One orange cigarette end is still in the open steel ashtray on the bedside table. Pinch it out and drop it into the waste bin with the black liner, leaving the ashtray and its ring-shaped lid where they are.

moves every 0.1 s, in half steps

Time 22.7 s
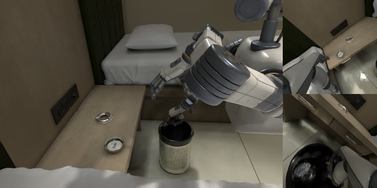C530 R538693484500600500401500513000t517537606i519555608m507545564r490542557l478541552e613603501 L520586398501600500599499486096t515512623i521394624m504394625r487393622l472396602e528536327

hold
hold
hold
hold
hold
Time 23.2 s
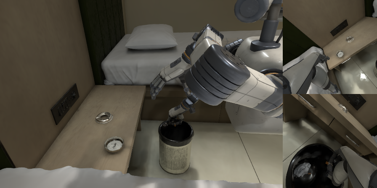C530 R538693484500600500401500513000t517537606i519555608m507545564r490542557l478541552e613603501 L520586398501600500599499486096t515512623i521394624m504394625r487393622l472396602e528536327

hold
Rt500502499i500498498m500500501r500500501l500500501
Rt500496500i499505499m500499505r500500503l500500503
Rt500491499i499511500m500498506r500497505l500499503
Rt500490500i499512500m500499507r500498507l501498506
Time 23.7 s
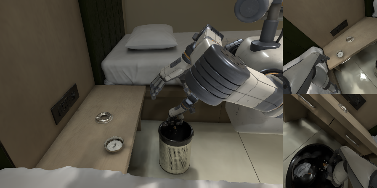C530 R538693484500600500401500513007t517532606i518563608m507543570r490540561l478540555e613603501 L520586398501600500599499486096t515512623i521394624m504394625r487393622l472396602e528536327

Rt500491502i499508500m500500505r500499505
Rt500495501m500501504r500501503
Rt500498500r500500502
Rr500500501
R500488500
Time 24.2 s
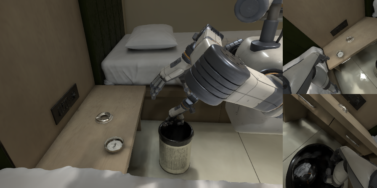C530 R538692484500600500401500513016t517525606i517568608m507544575r490540566l479539559e613603501 L520586398501600500599499486096t515512623i521394624m504394625r487393622l472396602e528536327

R500470500
R501446502
R503428501
R503420501
R501418502e474408540
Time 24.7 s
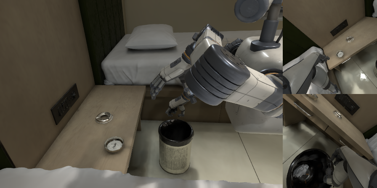C530 R539675484500600500401500513016t517525606i517568608m507544575r490540566l479539559e613590508 L520586398501600500599499486096t515512623i521394624m504394625r487393622l472396602e528536327

R500430500
R499450496e476440518
R501470497e496472505
Re502494499
R499498503
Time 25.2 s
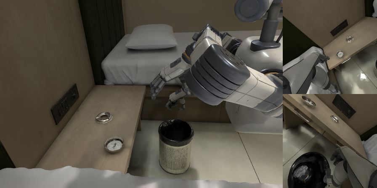C530 R538665484500600500401500513016t517525606i517568608m507544575r490540566l479539559e608576512 L520586398501600500599499486096t515512623i521394624m504394625r487393622l472396602e528536327

hold
hold
hold
hold
hold
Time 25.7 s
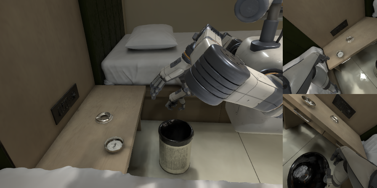C530 R538665484500600500401500513016t517525606i517568608m507544575r490540566l479539559e608576512 L520586398501600500599499486096t515512623i521394624m504394625r487393622l472396602e528536327

hold
hold
hold
hold
hold
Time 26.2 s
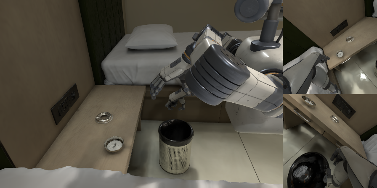C530 R538665484500600500401500513016t517525606i517568608m507544575r490540566l479539559e608576512 L520586398501600500599499486096t515512623i521394624m504394625r487393622l472396602e528536327

hold
hold
hold
hold
hold
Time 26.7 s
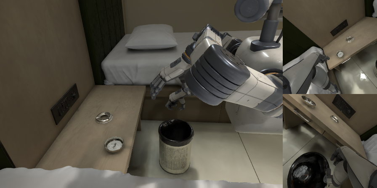C530 R538665484500600500401500513016t517525606i517568608m507544575r490540566l479539559e608576512 L520586398501600500599499486096t515512623i521394624m504394625r487393622l472396602e528536327

hold
hold
hold
hold
hold
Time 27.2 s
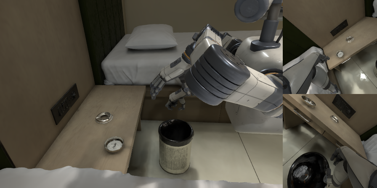C530 R538665484500600500401500513016t517525606i517568608m507544575r490540566l479539559e608576512 L520586398501600500599499486096t515512623i521394624m504394625r487393622l472396602e528536327

hold
hold
hold
hold
hold
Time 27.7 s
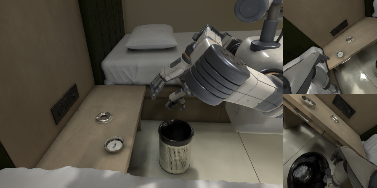C530 R538665484500600500401500513016t517525606i517568608m507544575r490540566l479539559e608576512 L520586398501600500599499486096t515512623i521394624m504394625r487393622l472396602e528536327

done
